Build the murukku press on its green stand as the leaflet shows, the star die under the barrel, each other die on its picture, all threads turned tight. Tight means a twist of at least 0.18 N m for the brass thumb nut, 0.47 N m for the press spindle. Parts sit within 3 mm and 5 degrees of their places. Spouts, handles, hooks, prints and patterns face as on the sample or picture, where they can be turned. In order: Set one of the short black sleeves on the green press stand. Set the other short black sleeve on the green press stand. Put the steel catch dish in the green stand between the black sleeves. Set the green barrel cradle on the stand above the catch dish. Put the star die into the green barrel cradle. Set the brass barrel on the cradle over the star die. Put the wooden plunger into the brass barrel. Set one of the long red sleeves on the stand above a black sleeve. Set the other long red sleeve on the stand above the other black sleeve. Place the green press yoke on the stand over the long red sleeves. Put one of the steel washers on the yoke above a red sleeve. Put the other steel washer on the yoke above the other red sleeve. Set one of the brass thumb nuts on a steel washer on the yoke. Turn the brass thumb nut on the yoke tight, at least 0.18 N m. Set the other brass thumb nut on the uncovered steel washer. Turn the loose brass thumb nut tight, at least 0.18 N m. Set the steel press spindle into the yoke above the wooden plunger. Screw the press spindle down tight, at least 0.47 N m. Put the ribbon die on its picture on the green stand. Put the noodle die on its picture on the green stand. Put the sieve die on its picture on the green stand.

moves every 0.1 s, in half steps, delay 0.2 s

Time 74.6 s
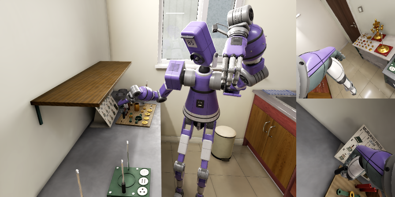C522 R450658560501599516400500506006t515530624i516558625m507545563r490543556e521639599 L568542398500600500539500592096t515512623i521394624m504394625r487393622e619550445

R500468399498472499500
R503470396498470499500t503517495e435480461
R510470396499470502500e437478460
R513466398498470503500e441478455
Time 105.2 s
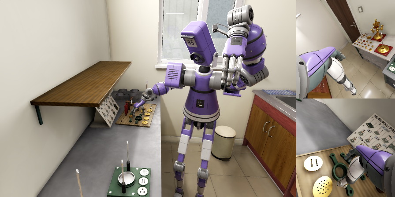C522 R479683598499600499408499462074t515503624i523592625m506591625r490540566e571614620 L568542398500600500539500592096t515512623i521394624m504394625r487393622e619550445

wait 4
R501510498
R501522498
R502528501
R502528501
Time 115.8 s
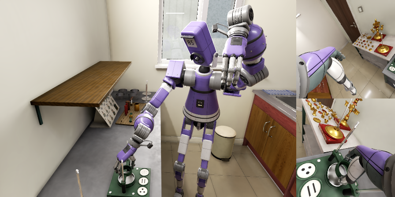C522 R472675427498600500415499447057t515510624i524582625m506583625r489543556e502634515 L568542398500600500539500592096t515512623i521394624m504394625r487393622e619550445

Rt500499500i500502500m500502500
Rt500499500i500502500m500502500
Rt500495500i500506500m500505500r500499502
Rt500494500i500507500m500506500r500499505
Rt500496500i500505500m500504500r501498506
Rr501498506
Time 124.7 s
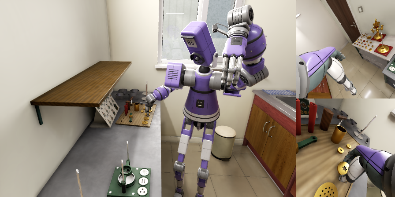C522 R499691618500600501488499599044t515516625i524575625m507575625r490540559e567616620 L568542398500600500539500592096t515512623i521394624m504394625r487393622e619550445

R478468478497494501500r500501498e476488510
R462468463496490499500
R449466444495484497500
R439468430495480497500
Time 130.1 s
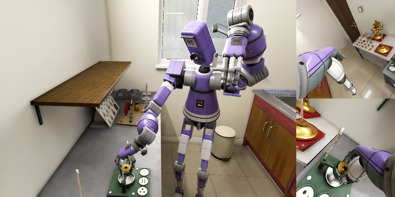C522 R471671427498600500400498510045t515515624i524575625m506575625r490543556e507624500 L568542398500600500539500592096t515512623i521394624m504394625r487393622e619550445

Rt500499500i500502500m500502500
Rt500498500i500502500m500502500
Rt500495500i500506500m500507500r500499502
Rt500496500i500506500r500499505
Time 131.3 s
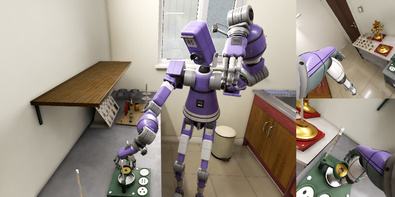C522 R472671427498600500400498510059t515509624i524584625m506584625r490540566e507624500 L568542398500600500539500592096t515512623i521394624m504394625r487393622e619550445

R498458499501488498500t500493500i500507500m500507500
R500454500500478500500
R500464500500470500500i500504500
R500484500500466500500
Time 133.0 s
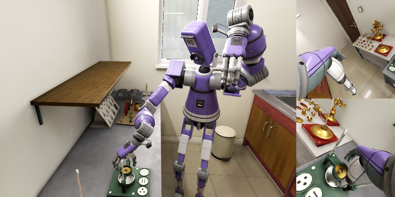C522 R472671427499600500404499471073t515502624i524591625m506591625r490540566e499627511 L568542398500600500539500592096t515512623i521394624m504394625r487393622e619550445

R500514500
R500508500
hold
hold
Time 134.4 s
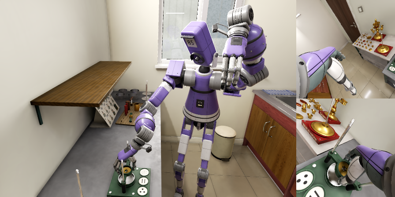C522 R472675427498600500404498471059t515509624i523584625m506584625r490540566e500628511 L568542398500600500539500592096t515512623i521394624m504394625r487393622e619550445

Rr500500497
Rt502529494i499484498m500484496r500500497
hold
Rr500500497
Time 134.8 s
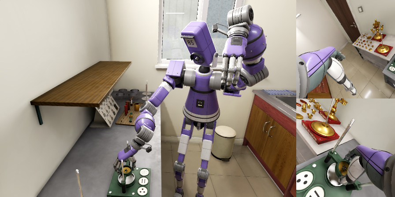C522 R472676427498600500404498471057t515511624i524583625m506583625r490540561e500628511 L568542398500600500539500592096t515512623i521394624m504394625r487393622e619550445

hold
R500496500t502530494r500501497
R500482500
R500462500
R500440500m499485497r500501499
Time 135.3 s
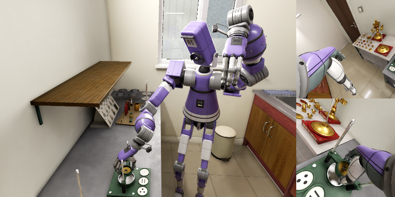C522 R472675427499600500404499471057t516511624i524583625m506583625r490541558e500628511 L568542398500600500539500592096t515512623i521394624m504394625r487393622e619550445

R500426500
R500420500
R500422500
R500422500e483468489
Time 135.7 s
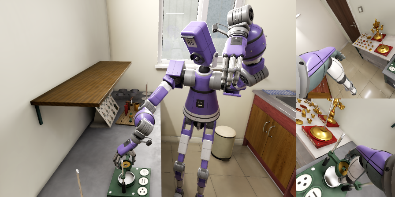C522 R472662427498600500404498471056t516511624i524583625m506583625r490542556e497624510 L568542398500600500539500592096t515512623i521394624m504394625r487393622e619550445

R500422500e483466489
R500426500e489468488
R499430502
R494446513498498499500
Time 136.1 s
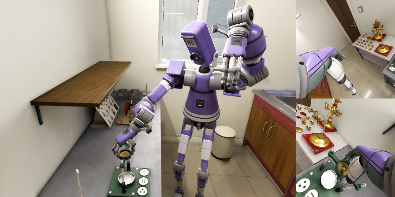C522 R471643427498600500404498471056t516511624i524583625m505583625r490542556e494618507 L568542398500600500539500592096t515512623i521394624m504394625r487393622e619550445

R487462527498496496500
R475468555494494494500
R467476581493494493500
R465490599493496493500
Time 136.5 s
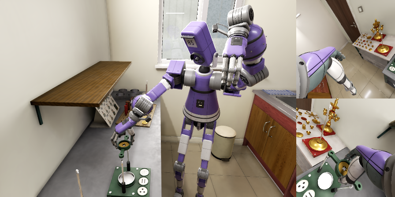C522 R469633433501600497405500468056t516511624i524583625m505583625r490542556e490616512 L568542398500600500539500592096t515512623i521394624m504394625r487393622e619550445

R468504604496500492500
R475520606498504492500e469512607
R483530604498508492500
R487536605500512493500
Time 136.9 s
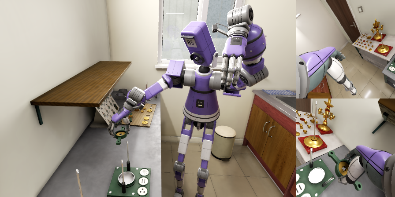C522 R463633453506600493406503467056t516511624i524583625m505583625r490542556e481620535 L568542398500600500539500592096t515512623i521394624m504394625r487393622e619550445

R488540603503514492500
R491542603503516492500
R493538604502516494500
R491532603502514497500
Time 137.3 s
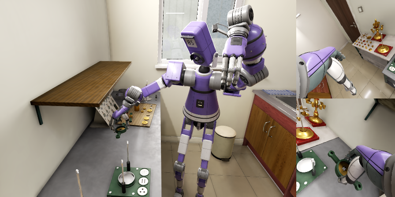C522 R460643478511599492403509477056t516511624i524583625m505583625r490542556e480621559 L568542398500600500539500592096t515512623i521394624m504394625r487393622e619550445

R491528603502512497500
R491528603504512498500
R491530607504512498500
R489530606503512499500
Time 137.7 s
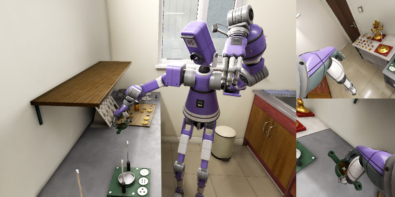C522 R458649498512599491402511486056t516511624i524583625m505583625r490542556e486620581 L568542398500600500539500592096t515512623i521394624m504394625r487393622e619550445

R490530604504512501500
R491530607504512501500
R491528610504512501500t501530494m501485497r500501499
R494526609504514501500
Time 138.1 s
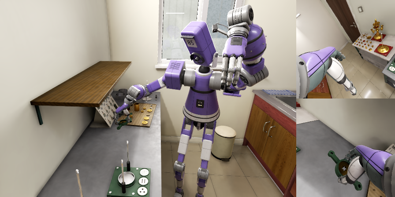C522 R456656524512599492401512496056t516511624i524583625m505583625r490542556e501626597 L568542398500600500539500592096t515512623i521394624m504394625r487393622e619550445

R496524606503512502500e578502552
R502526608505512503500e582496553
R506526605504514505500e584494544
R509528605504514505500
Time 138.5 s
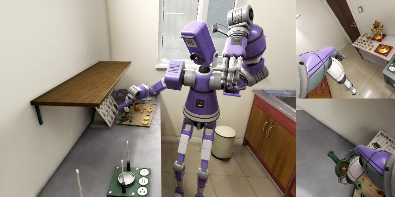C522 R455662545510599493401511504057t515511624i524583625m507583625r490543555e520628609 L568542398500600500539500592096t515512623i521394624m504394625r487393622e619550445

R511528606504514505500
R513530605506514506500
R513530605506514506500
R511530602504514505500
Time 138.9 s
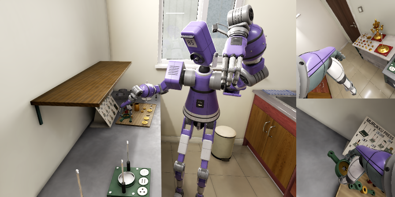C522 R457668569506600495401507515057t515511624i524583625m507583625r490543555e539626616 L568542398500600500539500592096t515512623i521394624m504394625r487393622e619550445

R512532600504514505500e559488509
R513534595506512506500e553488507
R513534591506512506500e545492501
R510530567504510505500e528498497
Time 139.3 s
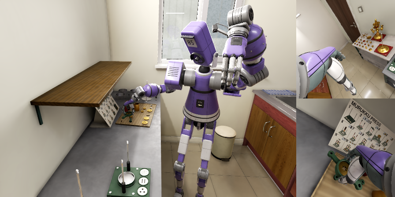C522 R459675591502600498403502525057t515511624i524582625m507583625r490543555e552624618 L568542398500600500539500592096t515512623i521394624m504394625r487393622e619550445

R505522539503506502500
R502512518t503530494
hold
hold
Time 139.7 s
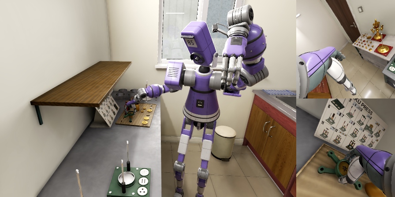C522 R461682604499600501405499531057t515511624i524582625m507583625r490543555e557624618 L568542398500600500539500592096t515512623i521394624m504394625r487393622e619550445

hold
R501506498
R499516497499500502500
R501516498
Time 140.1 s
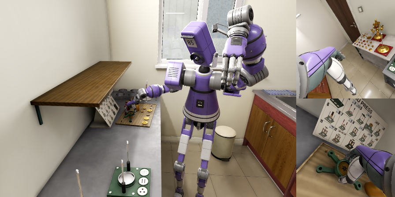C522 R461682604499600501405499531057t515511624i524582625m507583625r490543555e557624618 L568542398500600500539500592096t515512623i521394624m504394625r487393622e619550445

R500512500
R500510500
R500508500
R500504500
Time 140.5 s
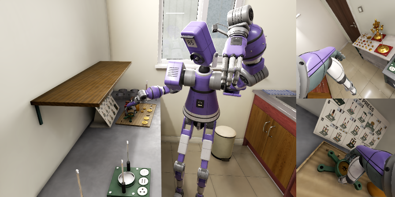C522 R461686604498600500405498531057t515511624i524582625m507583625r490543555e557626617 L568542398500600500539500592096t515512623i521394624m504394625r487393622e619550445

R500500500500502500500
R500498500500506500500
R500498500500510500500
R502500501500512500500
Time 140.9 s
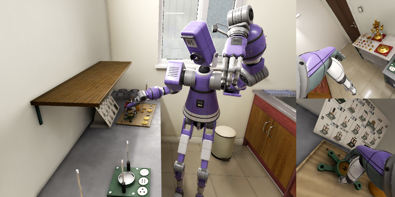C522 R461687604498600500405498532057t515511624i524582625m507583625r490543555e557627616 L568542398500600500539500592096t515512623i521394624m504394625r487393622e619550445

R500498500500512500500t504530494
R500498500500508500500
R500496500
R500488500
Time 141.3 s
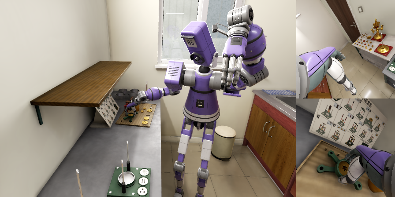C522 R461687604498600500408498540057t517511624i524583625m507583625r490543555e557629614 L568542398500600500539500592096t515512623i521394624m504394625r487393622e619550445

R500480500
R500476500t501530494m499485497
R501478498
R500486500
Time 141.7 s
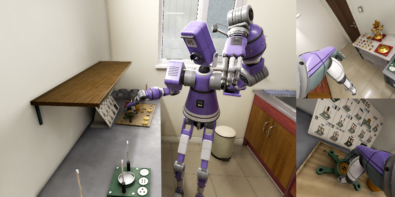C522 R461683604498600500408498540056t517511624i524583625m506582625r490543555e557628615 L568542398500600500539500592096t515512623i521394624m504394625r487393622e619550445

hold
R500498500
Rt500530494
R501496496
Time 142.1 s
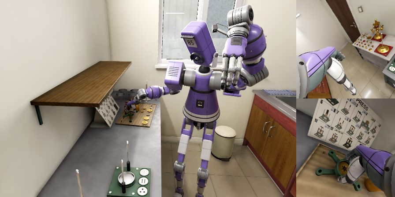C522 R461682604498600500408498540056t517511624i524583625m506582625r490543555e557627615 L568542398500600500539500592096t515512623i521394624m504394625r487393622e619550445

R497486483500498500500
R493476464498494499500
R489468437498490499500
R488464415499486497500
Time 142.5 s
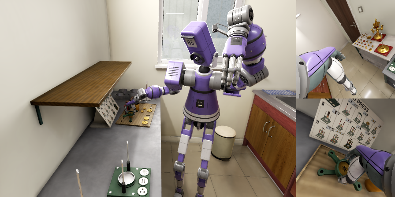C522 R460678599499600500407499538056t516511624i524582625m506582625r490543555e555627616 L568542398500600500539500592096t515512623i521394624m504394625r487393622e619550445

R484464402498484496500
R482466398498484496500
R483466397498484496500e428510488
R485468396498484496500e424506485
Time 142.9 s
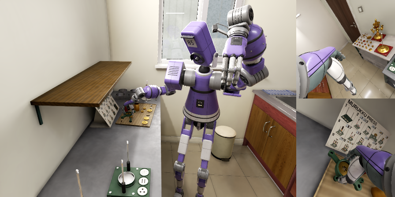C522 R457671577501600499403502526056t516511624i524583625m506582625r490543555e544630614 L568542398500600500539500592096t515512623i521394624m504394625r487393622e619550445

R485470396498484496500e422510476
R485468393497484498500e417508469
R488470396497484498500t500530494m501485497e418504464
R490470392497484498500
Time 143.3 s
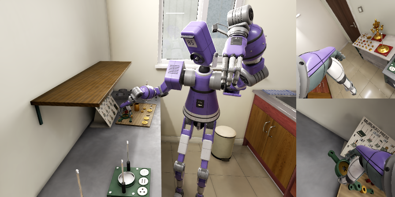C522 R454665557504600498401504516056t516511624i524582625m506582625r490543555e527632609 L568542398500600500539500592096t515512623i521394624m504394625r487393622e619550445

R495472396498484499500
R501470395500484500500
R504468394499484502500
R505466395496484502500
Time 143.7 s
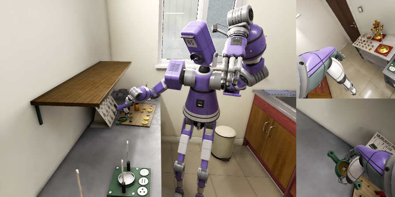C522 R453658530505600498400505502056t514511624i524582625m507583626r490543555e509632598 L568542398500600500539500592096t515512623i521394624m504394625r487393622e619550445

R507466396496484502500e427478436
R509466397499484502500
R510466396499484502500
R508464395496484502500t503530494
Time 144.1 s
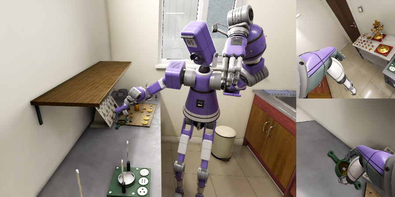C522 R455651507503600497401503490056t514511624i524582625m507583626r490543555e492628584 L568542398500600500539500592096t515512623i521394624m504394625r487393622e619550445

R510466396496484502500
R513466395496484502500
R510462396496484502500
R510458399496484502500
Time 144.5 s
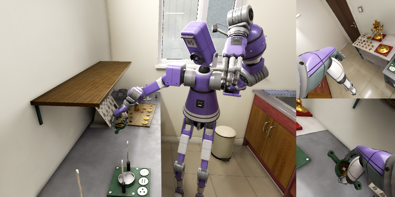C522 R456645487502600496402501480057t515511624i524582625m507583626r490543555e482624564 L568542398500600500539500592096t515512623i521394624m504394625r487393622e619550445

R512454397495484504500
R513456398495484504500
R516460397498488503500
R523468395499490504500
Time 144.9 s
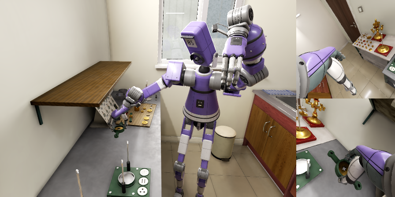C522 R458636465500600495405499469057t515511624i524582625m507583626r490543555e481623543 L568542398500600500539500592096t515512623i521394624m504394625r487393622e619550445

R531478393501494503500
R536490396502500501500t504530494m499484496
R540504401503504499500
R542514413504506501500
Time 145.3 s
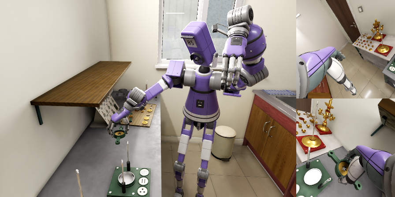C522 R465632439499600497406498465056t516511624i524583625m506583625r490543555e487619519 L568542398500600500539500592096t515512623i521394624m504394625r487393622e619550445

R532520437
R519520465500504500500
R507512486500502500500t500530494m500485497
R502504497
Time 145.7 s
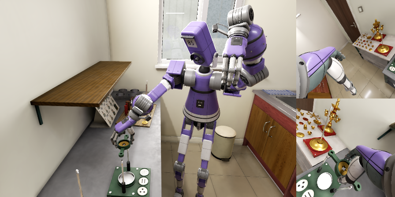C522 R471636427499600500405499468056t517511624i524583625m506582625r490543555e495617506 L568542398500600500539500592096t515512623i521394624m504394625r487393622e619550445

hold
hold
R502506501500502500500
R502514501502504501500
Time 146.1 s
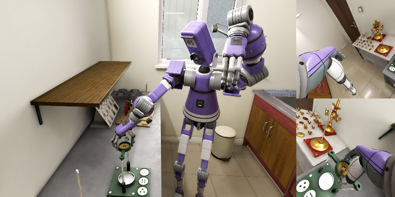C522 R471637427499600500405499468056t516511624i524582625m506582625r490543555e496617505 L568542398500600500539500592096t515512623i521394624m504394625r487393622e619550445

R502516501
R500512500
R500512500
R500508500
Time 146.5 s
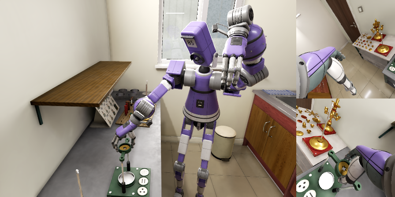C522 R471640427498600500405498470056t516511624i524582625m506582625r490543555e496618506 L568542398500600500539500592096t515512623i521394624m504394625r487393622e619550445

R502504501
hold
R500498500
hold
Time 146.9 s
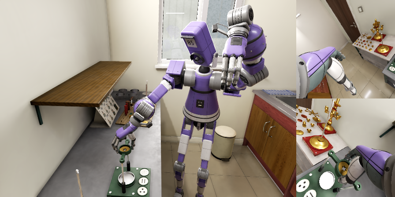C522 R472641427498600500405498470056t516511624i524582625m506582625r490543555e497619506 L568542398500600500539500592096t515512623i521394624m504394625r487393622e619550445

R500500500
R500518500
R500538500
R502554501
R500562500t500530494e505520513
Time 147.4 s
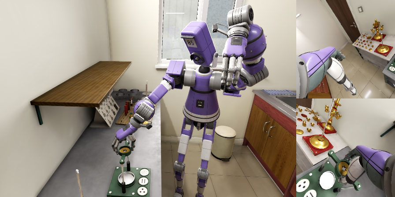C522 R472646427498600501405498470056t516511624i524582625m506582625r490543555e497621507 L568542398500600500539500592096t515512623i521394624m504394625r487393622e619550445

R500568500e505520513
R500568500
R502568501
R502566501
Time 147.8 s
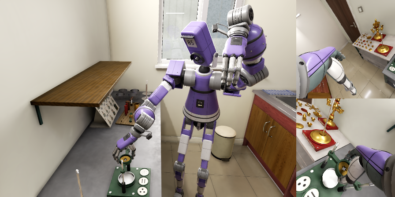C522 R472661427498600501405498470056t516511624i524582625m506583625r490543555e499626509 L568542398500600500539500592096t515512623i521394624m504394625r487393622e619550445

R500552500
R500540500
R500526500
R500516500
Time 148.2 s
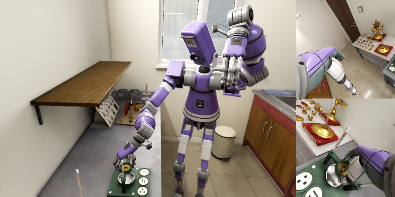C522 R472674427498600501405498470056t516511624i524583625m506583625r490543555e502630510 L568542398500600500539500592096t515512623i521394624m504394625r487393622e619550445

hold
hold
hold
hold
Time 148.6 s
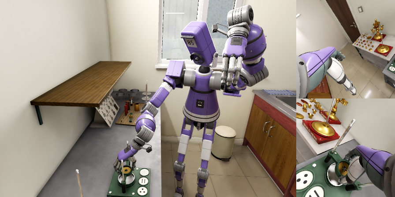C522 R472675427498600500405498470056t516511624i524583625m506583625r490543555e502630510 L568542398500600500539500592096t515512623i521394624m504394625r487393622e619550445

hold
hold
R499496502
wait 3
R500500500t500515499i499492500m500492499
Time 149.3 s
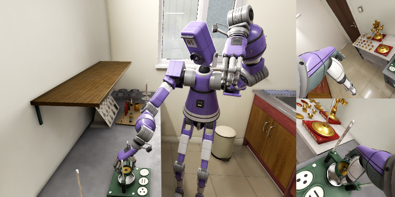C522 R472675427498600500405498470056t516511624i524582625m506583625r490543555e502630510 L568542398500600500539500592096t515512623i521394624m504394625r487393622e619550445

Rt499500500i500499500m500499500
Rt500499500i500501500m500501500
Rt500499500i500502500m500502500
Rt500499500i500502500m500502500
